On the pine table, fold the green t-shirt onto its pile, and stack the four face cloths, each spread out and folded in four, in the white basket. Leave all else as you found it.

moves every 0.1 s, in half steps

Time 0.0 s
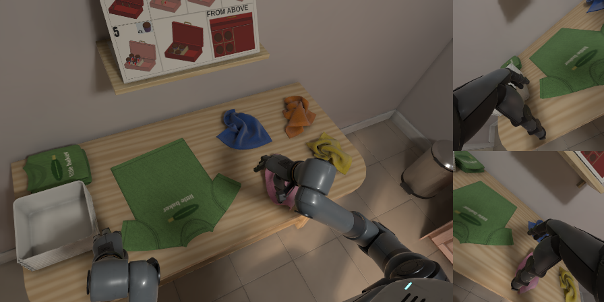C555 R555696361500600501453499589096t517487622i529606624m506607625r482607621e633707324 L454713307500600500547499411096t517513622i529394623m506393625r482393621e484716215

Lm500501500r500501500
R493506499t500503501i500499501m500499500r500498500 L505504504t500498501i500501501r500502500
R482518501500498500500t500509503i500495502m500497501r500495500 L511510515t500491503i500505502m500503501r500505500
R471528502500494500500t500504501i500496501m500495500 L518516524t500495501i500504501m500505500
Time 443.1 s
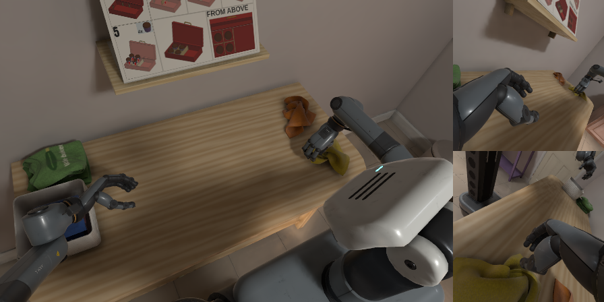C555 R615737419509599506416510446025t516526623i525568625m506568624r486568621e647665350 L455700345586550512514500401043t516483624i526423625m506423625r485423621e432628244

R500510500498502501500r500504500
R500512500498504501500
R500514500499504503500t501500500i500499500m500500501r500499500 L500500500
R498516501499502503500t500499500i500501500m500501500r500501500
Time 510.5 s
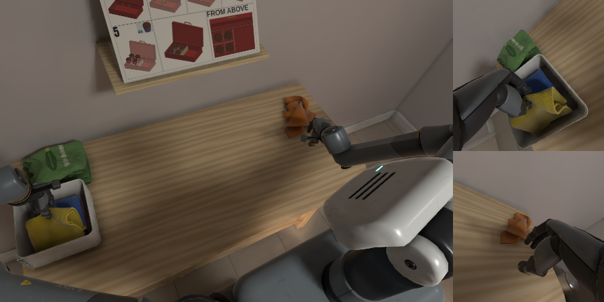C555 R606722430502598520512480597040t517518624i526575625m506575625r485575621e655621354 L399714334517593467541463417000t512456621i524443624m506438625r487446621e433613264

L493510516504500502500
L493510516505500504500
L493512516506500503500
L493512516506500503500
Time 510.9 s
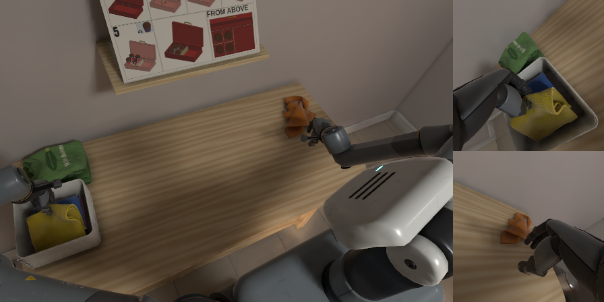C555 R606722430502598520512480597040t517518624i526575625m506575625r485575621e655621354 L397716338515594470541467415000t512456621i524443624m506438625r487446621e433616266

L492514514506500503500
L493514513506500503500
L495514512507500505500
L496514509507500505500
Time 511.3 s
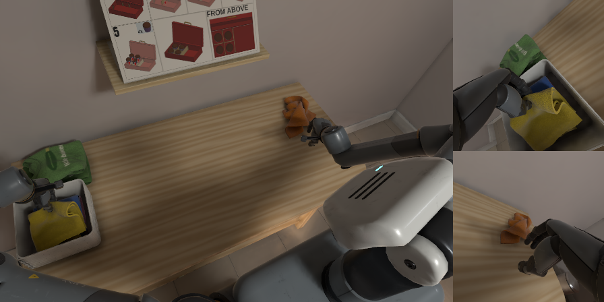C555 R606722430502598520512480597040t517518624i526575625m506575625r485575621e655621354 L396720341512596475542472414000t512456621i524443624m506438625r487446621e433618267

L497514506506500503500
L497514506506500503500
L497516506506500503500
L498516508508500502500
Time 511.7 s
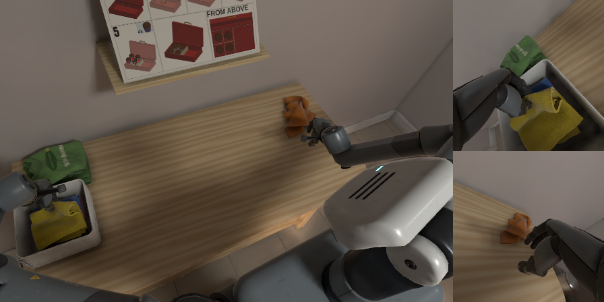C555 R606722430502598520512480597040t517518624i526575625m506575625r485575621e655621354 L395723343509597479543477412000t512456621i524443624m506438625r487446621e433621267

L497516506
L498516504505500502500
L498514505506500503500
L500512504506500503500i498520491
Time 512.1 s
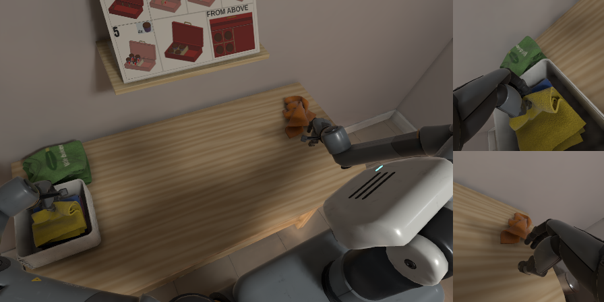C555 R606722430502598520512480597040t517518624i526575625m506575625r485575621e655621354 L394726344508598483543481412000t512456621i524442624m506438625r487446621e432624266

L499510503
L498508501503500501500
L499504503m500514494
hold
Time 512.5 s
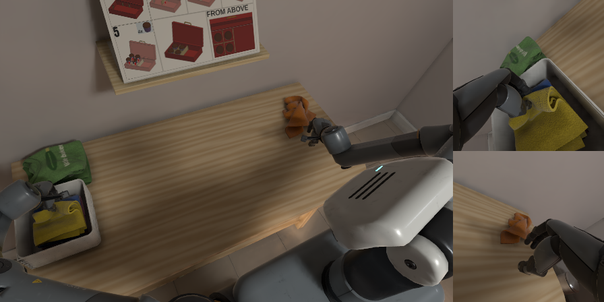C555 R606722430502598520512480597040t517518624i526575625m506575625r485575621e655621354 L394728345507599486543484411000t512456621i524442624m506438625r487446621e432626266

Lr500501500
hold
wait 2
L498498501496500498500
L498496504492500498500
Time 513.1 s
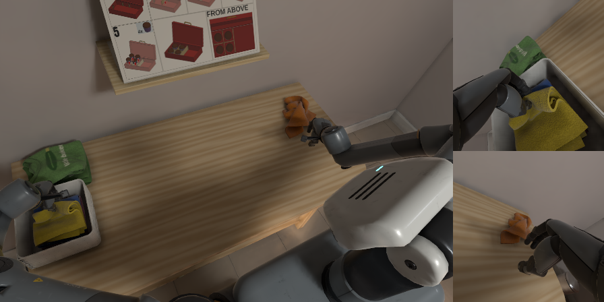C555 R606722430502598520512480597040t517518624i526575625m506575625r485575621e655621354 L394728345508598484543482411000t512456621i524442624m506438625r487446622e432626267

L495494507488500495500
L496494509488500495500
L498494508491500496500
L498494505494500497500t509474487i498519492m500513495
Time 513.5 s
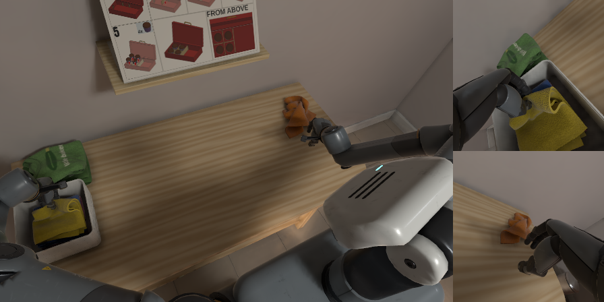C555 R606722430502598520512480597040t517518624i526575625m506575625r485575621e655621354 L393727347511597476542474413000t512456621i524443624m506438625r487446622e433626272

Lt508480491i499515494m500511495
Lt507483493i499513495m500510496
Lt507488496i499509497m500508497r500500499
L501498497t506500500i500503499m500504498r500496499
Lt505511502i500495500m500499499r499492500
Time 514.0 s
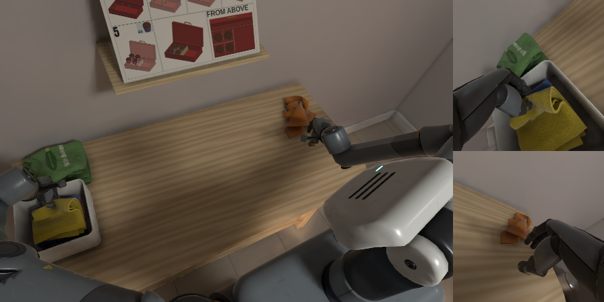C555 R606722430502598520512480597040t517518624i526575625m506575625r485575621e655621354 L393726347512596476542473413001t512458622i524443625m506438626r487445621e434626272

L501498497t505509502i500497500m500502499r500495500
Lt504513502i501492500m500495500r499492500
L501500497t501506501i500496500m500498500r500497500
Lt500507500i501494500m500494500r499494500
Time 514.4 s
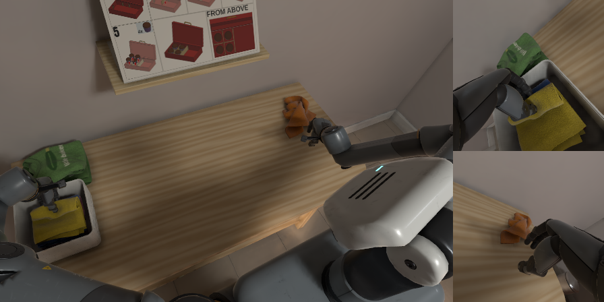C555 R606722430502598520512480597040t517518624i526575625m506575625r485575621e655621354 L393726346512596476542473413018t518471624i525436625m506436625r486436621e433626272

L502498499t499503500m500497500
Li500498500
hold
L498496501
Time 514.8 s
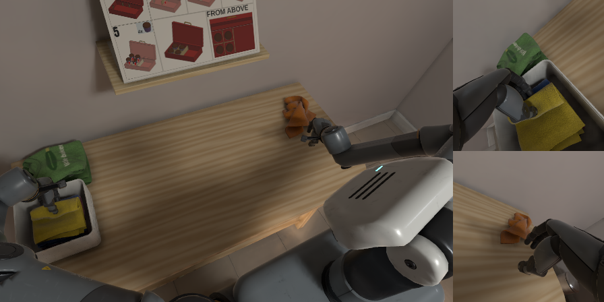C555 R606722430502598520512480597040t517518624i526575625m506575625r485575621e655621354 L394726346512596476542473413024t517474624i525433625m506433625r486433621e433626272

L498492501
L498488504
L498484504
L497480506503500501500
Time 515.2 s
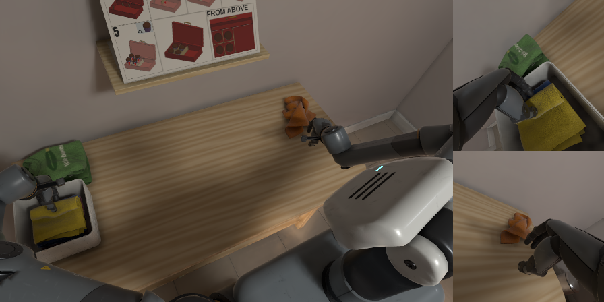C555 R606722430502598520512480597040t517518624i526575625m506575625r485575621e655621354 L393724347512596476542473413024t517474624i525433625m506433625r486433621e433625272

L497478506
L498478504503500501500
L499478503504500502500
L502476499504500502500
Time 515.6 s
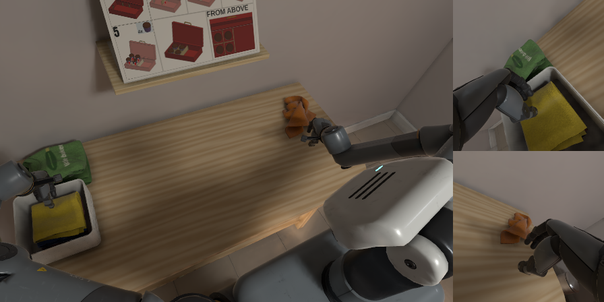C555 R606722430502598520512480597040t517518624i526575625m506575625r485575621e655621354 L393719348510597478542476413024t517474624i525433625m506433625r486433621e433622270

L503474494504500502500
L506470490506500503500
L507468487508500502500
L508468486508500502500
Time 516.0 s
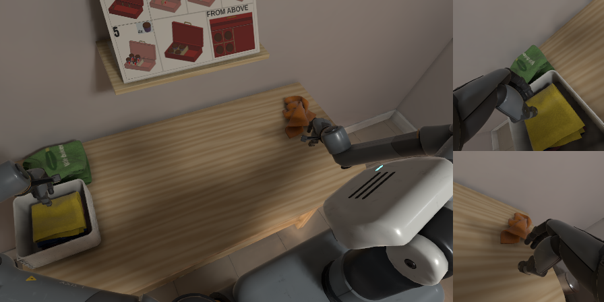C555 R606722430502598520512480597040t517518624i526575625m506575625r485575621e655621354 L393713346508598483543481412024t517474624i525433625m506433625r486433621e433617265

L509468483509500504500
L509470483507500505500
L508472486506500503500
L507478489505500502500
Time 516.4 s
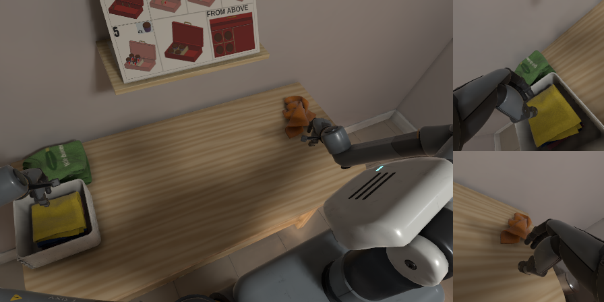C555 R606722430502598520512480597040t517518624i526575625m506575625r485575621e655621354 L395706343505599489543487411024t517474624i525433625m506433625r486433621e433611257

L504484491505500502500
L502492496
hold
hold
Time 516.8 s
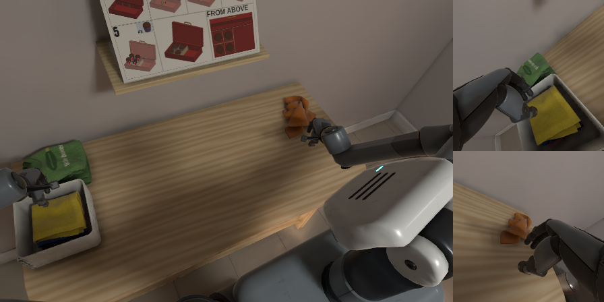C555 R606722430502598520512480597040t517518624i526575625m506575625r485575621e655621354 L396704342504599491543490410024t517474624i525433625m506433625r486433621e433610254

R499502503502500499500 L504496500m500499500r500499500
R498504504504498500500 L510490497503502498500t500501500i500499500
R497506506504498500500 L511486496505502497500m500499500r500499500
R497506506504498500500 L513486495506500499500i500498500m500498500r500499500
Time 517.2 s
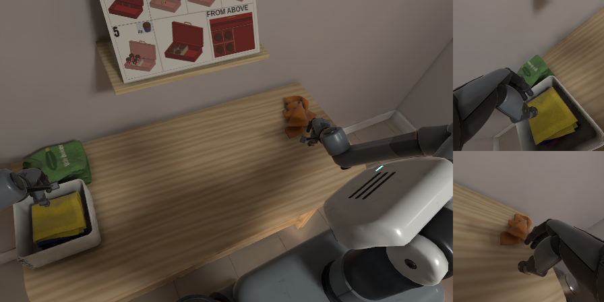C555 R606723431503597523511477597040t517518624i526575625m506575625r485575621e655622354 L398702342506600493543492410026t517475624i525432625m506432625r486432621e433609252

R495508507506496499500 L516484496508502498500r500499500
R495510507507496501500t500499500i500501500m500501500r500501500 L518482495508502498500t500502500r500498500
R493510508507498501500 L520480495507502496500i500499500m500499500
R494508510507498501500 L520480495509504495500i500498500m500499500r500498500
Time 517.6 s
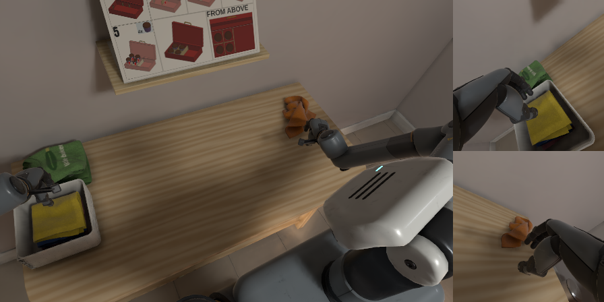C555 R604725433502596528509472596041t517518624i526576625m506576625r485576621e654624356 L402698341508600499541496409029t517476624i526431625m506430625r485430621e434608247

R495508512509496500500 L520482495509504495500m500499500
R493510511509496500500t500499500i500501500m500501500r500501500 L522484494506502494500t500501500m500499500
R493512511508496498500 L523484496506502494500
R493512513509496500500 L524486498505504493500t500501500m500499500r500499500
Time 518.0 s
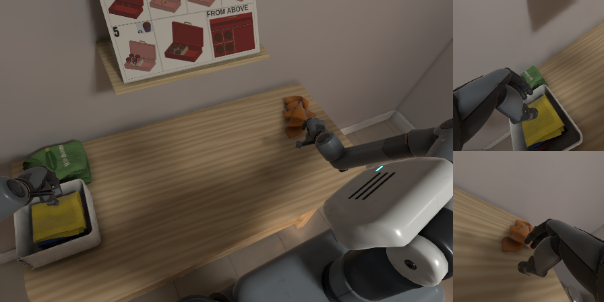C555 R603727436502594534506466594043t517517624i526576625m506577625r485577621e652628357 L407695340511599504539499408031t517477624i526429625m506429625r485429621e435608242

R493512513509496500500 L523490496504504491500
R495510512509496500500 L526490497504502491500t500501500i500499500m500499500
R493510511507496501500 L527490499504502491500
R493510513507498501500 L530492499505504488500t500501500m500499500r500499500
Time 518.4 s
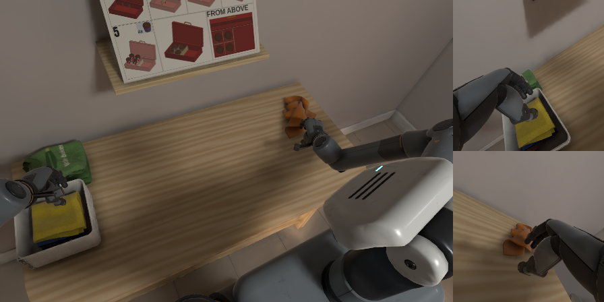C555 R602729439501592539503461592043t517517624i526576625m506577625r485577621e651631359 L413692340518598507537500407032t517478624i526428625m506428625r485428621e436608238

R493510513506498499500 L531492498504504486500
R494510510506498499500 L531492498504504486500t500501500i500499500
R494508510507498501500 L532492500507504487500
R495508512505496502500 L533494502507504487500
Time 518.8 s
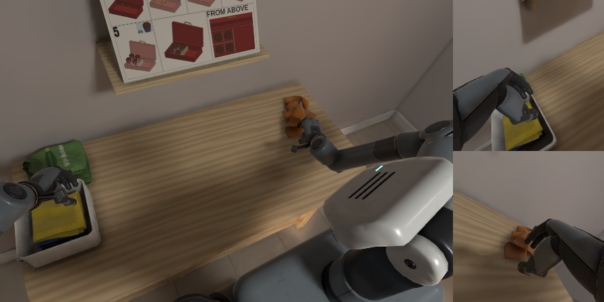C555 R600731442501590544502456590043t517517624i526576625m506577625r485577621e649635360 L420691340528595510534500406034t516478624i526428625m506428625r485427621e436609236

R494508515504498500500 L535494501506504485500
R494510515504498500500 L535494501506504485500t500501500m500499500r500499500
R494510515504498500500 L533496502506504485500
R495510516507498501500 L532498500504502486500
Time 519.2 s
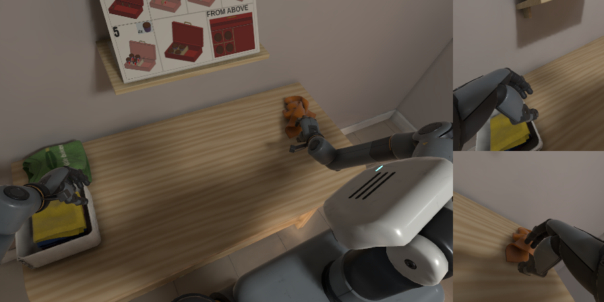C555 R599733445500588547500453588043t517517624i526576625m506577625r485577621e647638361 L428690340538591512531500405035t516479624i526427625m506427625r485427621e436609234

R495510516507498501500 L532498500504502486500
R497510515504498500500 L531498501504502486500
R496508518504498500500e486510508 L532500500505502488500
R496508518504498500500e486510508 L531500501505502488500
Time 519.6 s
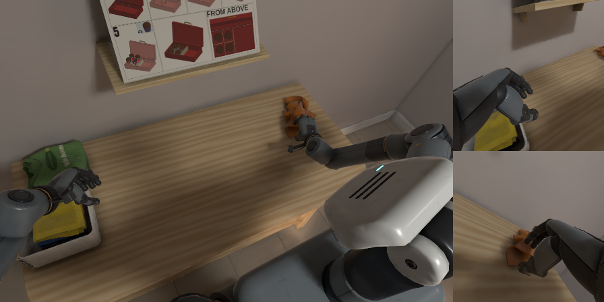C555 R598735449499586550499450586043t517517624i526576625m506577625r485577621e645641363 L435689340547587514530500405035t516479624i526427625m506427625r485427621e436610233

R495510516505498502500e484514509 L531500503504502486500
R497512515504498500500e489516504 L533502502504502486500
R496508518504498500500e489516504 L535502501504502486500
R498508517504498500500 L533500502504502486500
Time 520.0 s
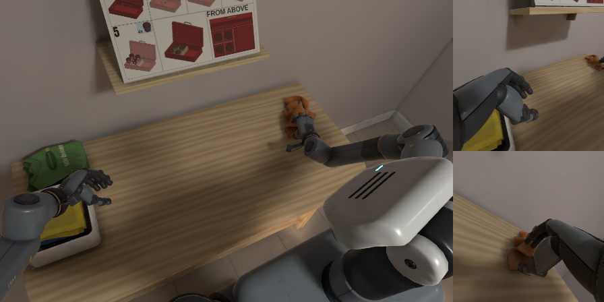C555 R598737453499585553498447585043t517517624i526576625m506577625r485577621e642644364 L442689341556581516529499404035t516479624i526427625m506427625r485427621e436611233

R499508514504498500500 L533500502505502488500
R498508513504498500500 L531500503505502488500
R496506514 L529502502503502489500
R498506513503498501500 L527502503503500489500
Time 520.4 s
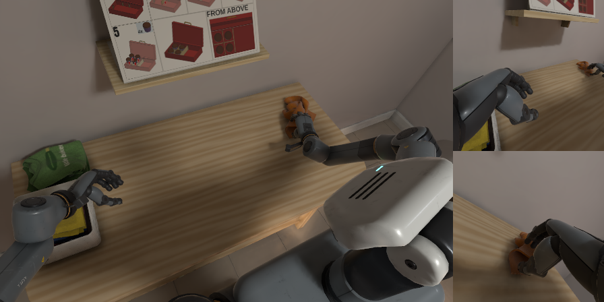C555 R597739456498583555497445583043t517517624i526576625m506577625r485577621e640647365 L449689342563576517527500404035t516479624i526427625m506427625r485427621e436612233

R497506511504498500500 L526502501503500489500
R499506510 L523500501503502489500
R500502509503500501500 L519500501502502492500
R498502505 L514500501502500495500
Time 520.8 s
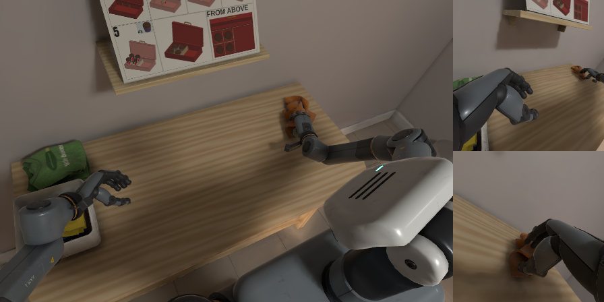C555 R597740458497582557496443582043t517517624i526576625m506577625r485577621e638650365 L454689342568571518527500404035t516479624i526427625m506427625r485427621e436613233

hold
hold
hold
R500500504 L500500500
R500502509
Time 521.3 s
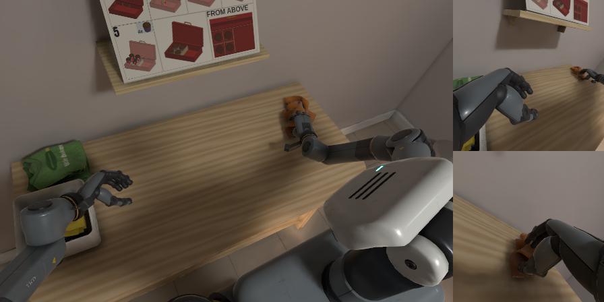C555 R597740458497582557496443582043t517517624i526576625m506577625r485577621e637650365 L454689342568571519527500404035t516479624i526427625m506427625r485427621e436613233

R498502513
R499502514
R497502515
R497500515502500499500
